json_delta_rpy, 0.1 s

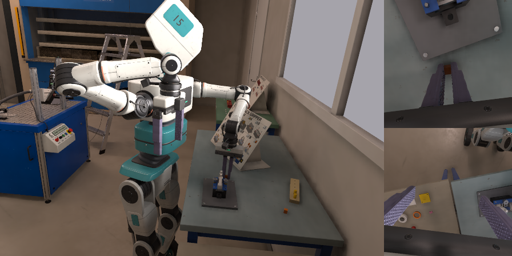R 284 -370 326, 0 0 -100, 0 100 0, 128. L 377 64 15, 0 0 -100, -99 -14 0, 13. Base. Camera 683 -1097 678, -38 86 -33, 91 42 6

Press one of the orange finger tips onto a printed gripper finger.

{"left": {"grip": 0.00}}
